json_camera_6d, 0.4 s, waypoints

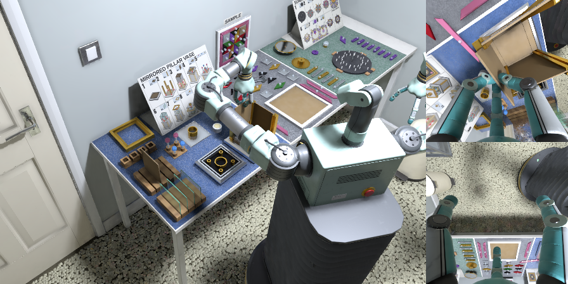R 823 -142 1613, -1 69 73, -98 15 -15, 142, tips 0 -82 147, 71 41 147, -71 41 147. L 136 -174 1738, 1 68 74, 70 52 -49, 0, tips 0 10 147, 5 -4 146, -6 -4 146. Base. Camera 1329, 1 -68 -73
{"right": {"position": [0.823, -0.142, 1.613], "rotation": [0.207, 0.713, -0.670, -0.978, 0.147, -0.146], "gripper": 0.142, "thumb": [0.000, -0.082, 0.147], "index": [0.071, 0.041, 0.147], "middle": [-0.071, 0.041, 0.147]}, "left": {"position": [0.136, -0.174, 1.738], "rotation": [0.712, -0.522, 0.469, 0.702, 0.518, -0.489], "gripper": 0.000, "thumb": [0.000, 0.010, 0.147], "index": [0.005, -0.004, 0.146], "middle": [-0.006, -0.004, 0.146]}, "base": [0.000, 0.000, 0.000]}

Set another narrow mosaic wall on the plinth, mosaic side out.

{"right": {"position": [0.823, -0.142, 1.613], "rotation": [0.207, 0.714, -0.669, -0.978, 0.147, -0.145], "gripper": 0.142, "thumb": [0.000, -0.082, 0.147], "index": [0.071, 0.041, 0.147], "middle": [-0.071, 0.041, 0.147]}, "left": {"position": [0.136, -0.150, 1.764], "rotation": [0.712, -0.523, 0.468, 0.702, 0.518, -0.489], "gripper": 0.009, "thumb": [0.000, -0.008, 0.137], "index": [-0.015, 0.008, 0.132], "middle": [0.013, 0.008, 0.132]}, "base": [0.000, 0.000, 0.000]}
